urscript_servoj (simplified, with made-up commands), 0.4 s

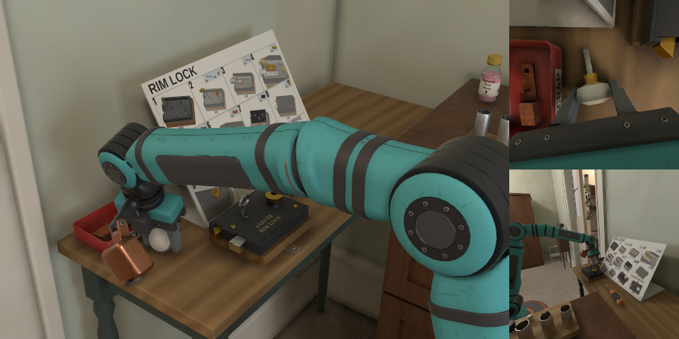R joints -26 13 96 -18 67 -102, 747 267 20, 21 -22 -95, -71 -70 0, 48. Base. Camera -200 497 725, 79 -35 -50, -40 -92 1
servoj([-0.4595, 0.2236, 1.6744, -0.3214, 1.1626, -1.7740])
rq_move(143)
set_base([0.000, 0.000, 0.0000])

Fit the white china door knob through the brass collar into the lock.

servoj([-0.4034, 0.2132, 1.5592, -0.1662, 1.3329, -1.7229])
rq_move(166)
set_base([0.000, 0.000, 0.0001])
